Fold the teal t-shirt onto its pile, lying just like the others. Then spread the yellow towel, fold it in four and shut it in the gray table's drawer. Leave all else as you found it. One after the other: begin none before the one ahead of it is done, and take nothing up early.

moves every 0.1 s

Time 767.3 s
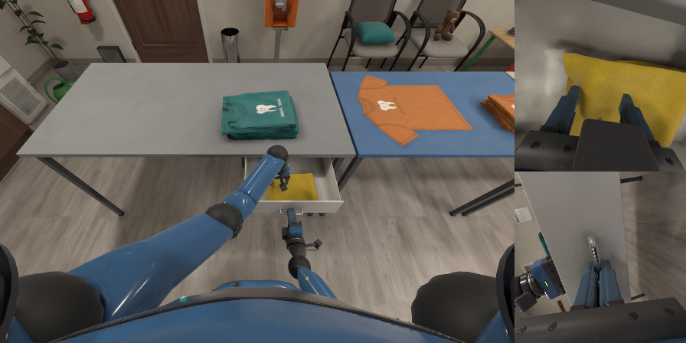C556 R535704338500524597500597476008e566650219 L525705373511599512599489499062e478630299 E500556

L501509500
L500509499
L501508499
L501507499500500500497
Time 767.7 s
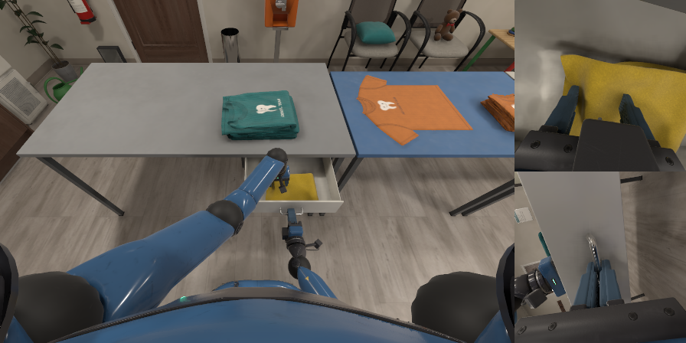C556 R535704338500524597500597476008e566650219 L525709373511599512599489498062e478628300 E500556

L500505500
hold
hold
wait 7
L500501500
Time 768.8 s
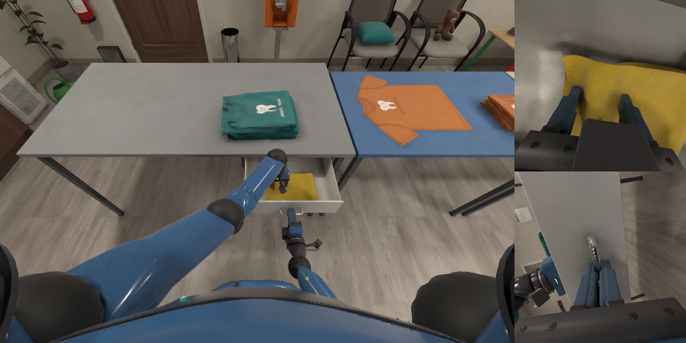C556 R535704338500524597500597476008e566650219 L525710373511599512599489498059e479628301 E500556

L500503500
L500504499
L500504499
hold
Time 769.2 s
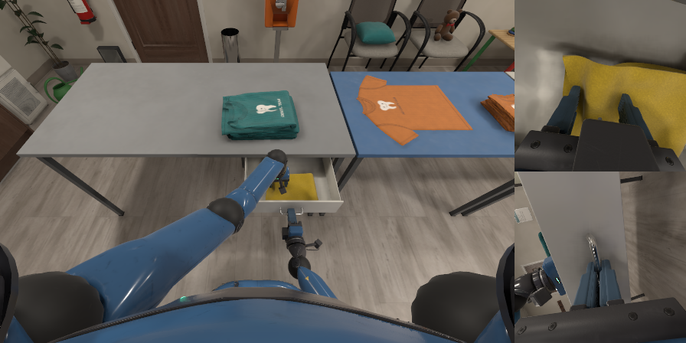C556 R535704339500524597500597476008e566650220 L525711373511599512599489498059e479627302 E500556

hold
L500502499500500500506
hold
hold
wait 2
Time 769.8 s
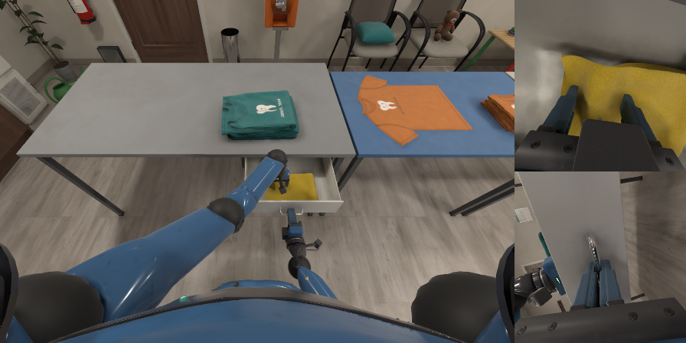C556 R535704339500524597500597476008e566650220 L525711373511599512599489498064e479627302 E500556

hold
L499502499500500500504
hold
L497502499500500500504
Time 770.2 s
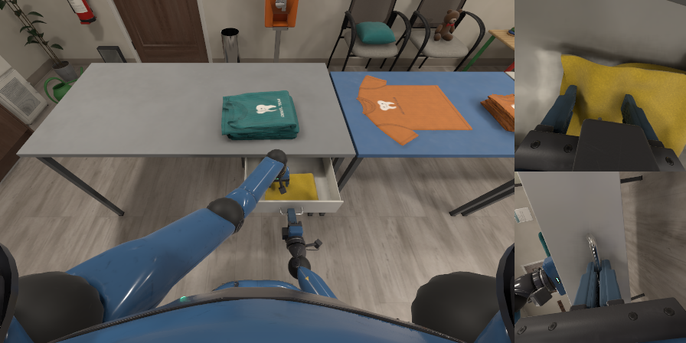C556 R535704339500524597500597476008e566650220 L525710374511599512599489498072e479627302 E500556

hold
L497502499500500500505
L497502499
L497502499500500500504
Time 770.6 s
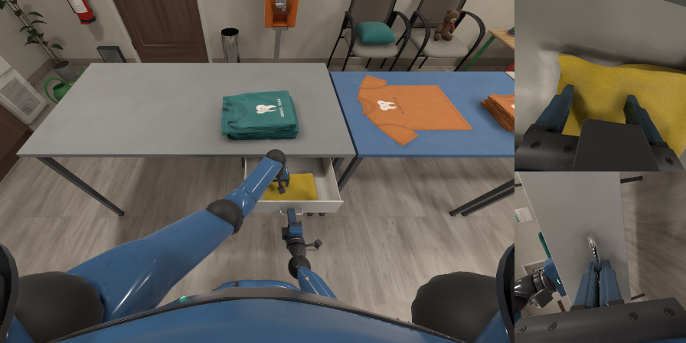C556 R535704339500524597500597476008e566650220 L524710374512599512599488498080e478628301 E500556

L497502499
L496502498500500500504
L496502498
L497502499500500500505
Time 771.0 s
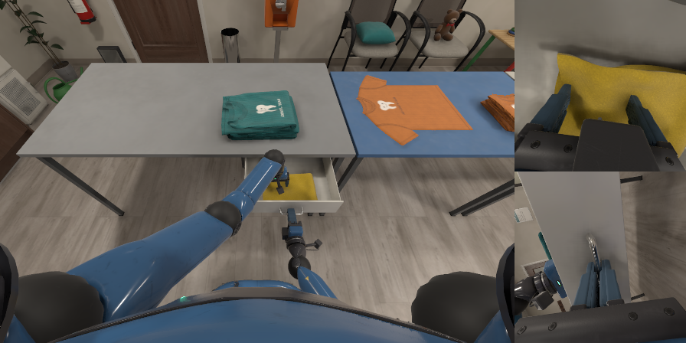C556 R535704339500524597500597476008e566650220 L523710373512599512599488498088e477629300 E500556

L497502499
L497502499500500500504
L497502499
L496502499
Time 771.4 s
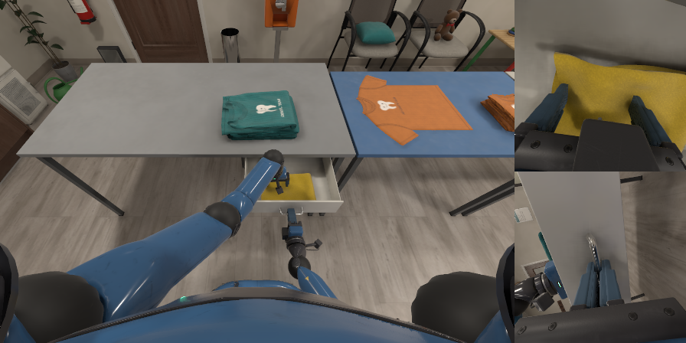C556 R535704339500524597500597476008e566650220 L522710374512599512599489499092e477630300 E500556

hold
L497501499
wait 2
L499502499
hold
L499501499
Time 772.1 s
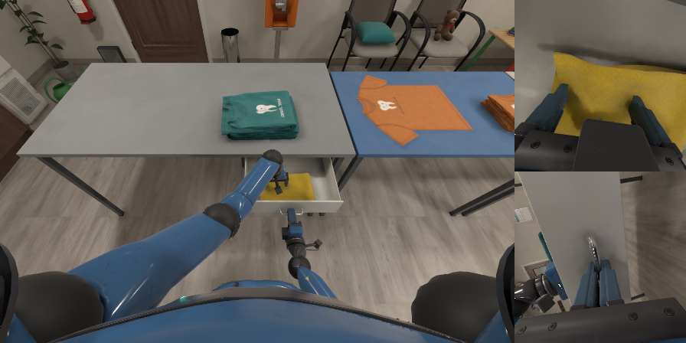C556 R535704339500524597500597476008e566650220 L521710373512599512599489498092e476631299 E500556

L499498499
L499495499
L499490499
L500485499
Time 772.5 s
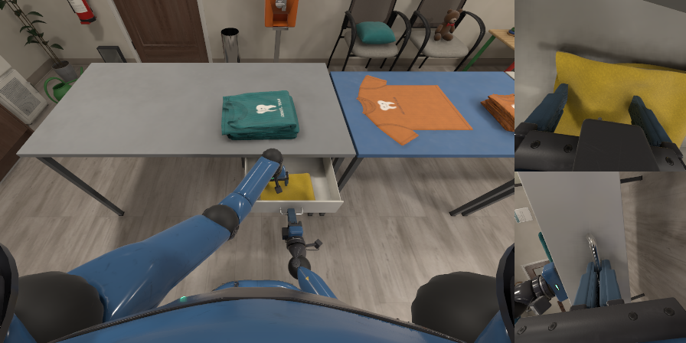C556 R535704338500524597500597476008e566650219 L521708373512599512599489498092e475632298 E500556

L500482497499500501500
L500481494498500502500
L499481493498500502500
L498482492498500503500
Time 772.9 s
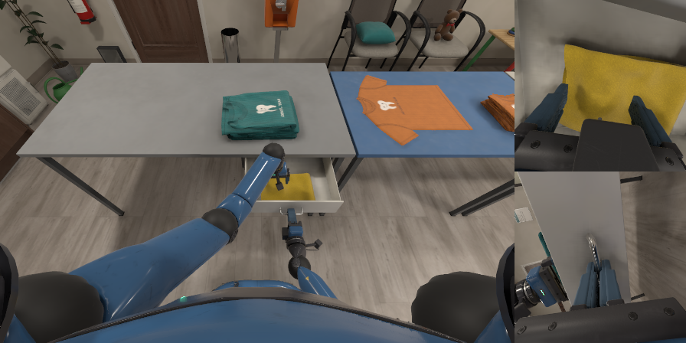C556 R535704338500524597500597476008e566650219 L520700371510599510600491499092e475633296 E500556

L499483492498500503500
L500484493498500502500
L499488495498500501500
L499492496498500501500
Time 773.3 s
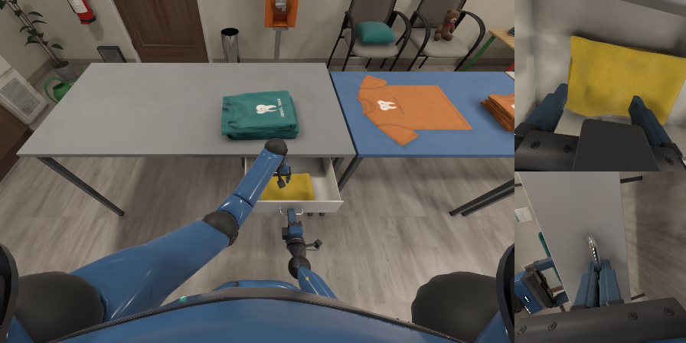C556 R535704338500524597500597476008e566650219 L520693368506600507600494499092e475634295 E500556

L500496498
hold
L500499500
hold
L500500499500500500495
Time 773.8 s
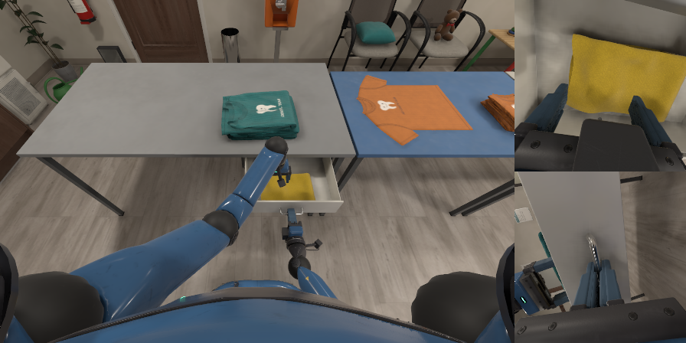C556 R535704338500524597500597476008e566650219 L520692368506600506600494499092e475634295 E500556

L501501498
L501503496500500501483
L501505494499500501500
L502507492499500501469
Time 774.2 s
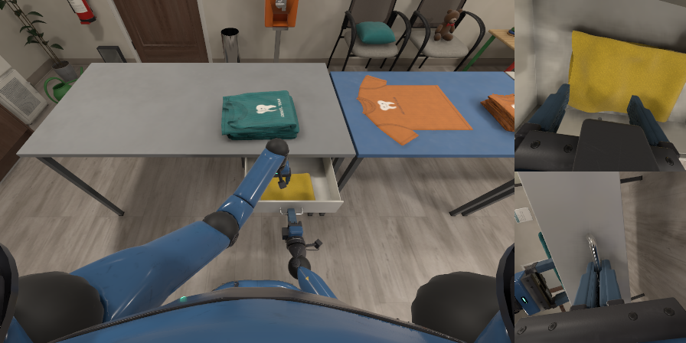C556 R535704338500524597500597476008e566650219 L520694366505600506600495499080e475634295 E500556

L503509491498500502500
L502510490498500502482
L503509490498500501500
L503510490498500501488
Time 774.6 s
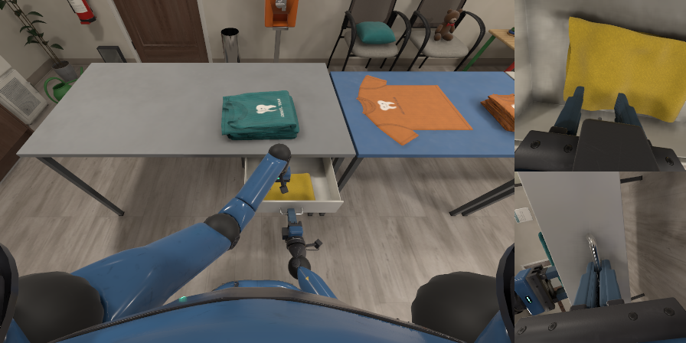C556 R535704338500524597500597476008e566650219 L521698362502600503600498499047e476635293 E500556

L502509491498500502500
L502508492499500502495
L502505493499500501500
L501504495
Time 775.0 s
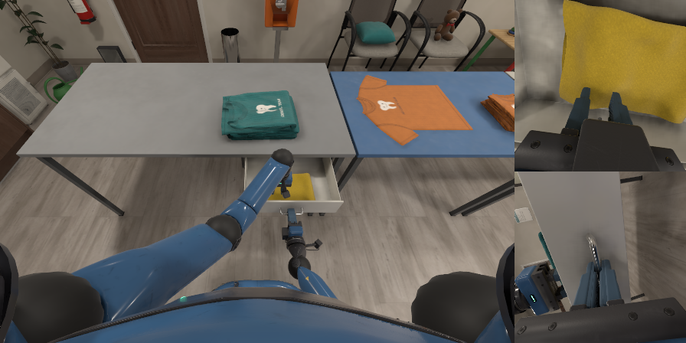C556 R535704338500524597500597476008e566650219 L522702359500600500600500499030e477635293 E500556

hold
L500500499
hold
hold
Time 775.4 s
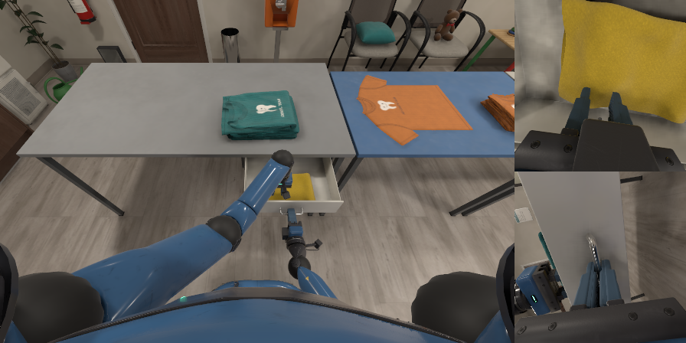C556 R535704338500524597500597476008e566650219 L522702358500600500600500499030e477635292 E500556

L502500501500500498497
L504500503501500496495
L507500506502500494500
L508500507502500492496
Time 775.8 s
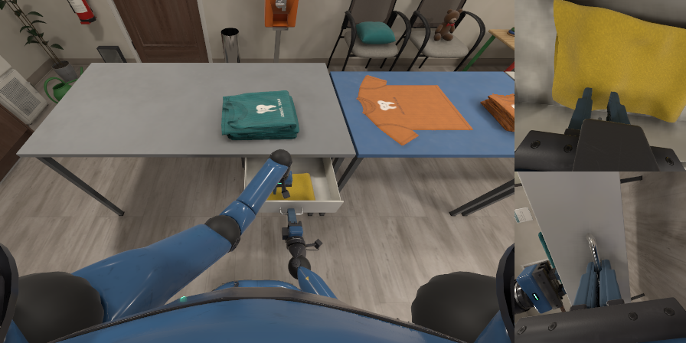C556 R535704338500524597500597476008e566650219 L525702360507600502600493499021e477635293 E500556

L509500508503500491500
L510500509504500490495
L511499510503500489500
L511499510503500489496
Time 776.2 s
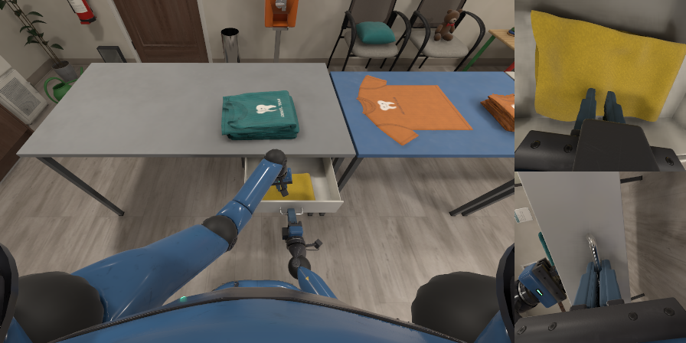C556 R535704338500524597500597476008e566650219 L529702364523597506597477498012e474636293 E500556

L511500510504500489500
L510500509503500489497
L510500509503500489500
L510500509503500489500
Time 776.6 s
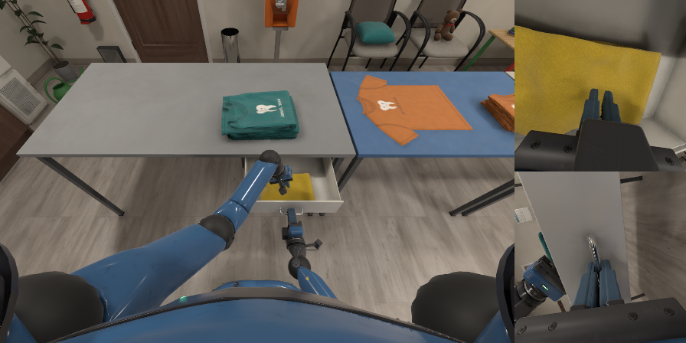C556 R535704338500524597500597476008e566650219 L534703369539592511592461497008e472636293 E500556

L508505507503500491500
L507508505503500493492
L506510504502500495500
L505509503501500495500
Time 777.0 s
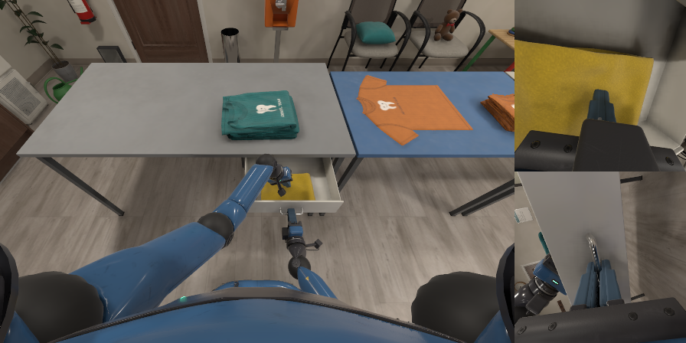C556 R535704338500524597500597476008e566650219 L537707371548587513588452496000e472636295 E500556

L503506502501500496500
L501504502501500498500
L501502501
hold
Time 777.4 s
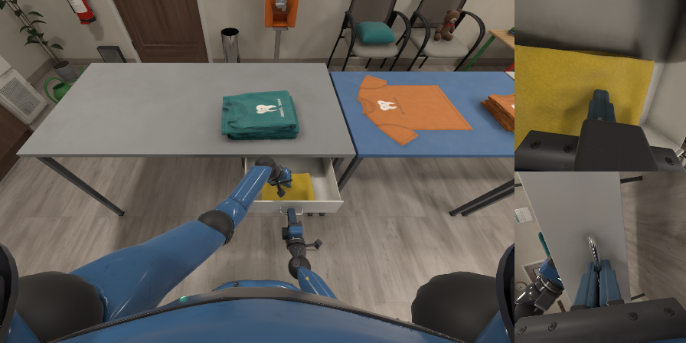C556 R535704338500524597500597476008e566650219 L538708372551585514586449495000e472635296 E500556

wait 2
L500501499
L500503499
L500504500
L500503500
